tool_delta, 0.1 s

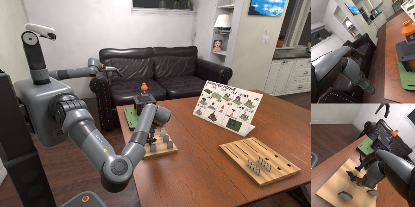R -29 572 825, -4 99 10, -39 -11 92, 40, tips 17 18 124, 26 75 125, 6 75 125, -13 40 67. L -320 400 1340, 23 94 25, -63 34 -69, 96, tips 17 13 122, 29 -106 123, 6 -107 125, -18 -107 121. Base. Camera 673, 0 42 91, 100 -1 0

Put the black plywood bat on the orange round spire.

R500499504500500500501t500500500i500501500m500500501r500500500 L500500500 B500500500
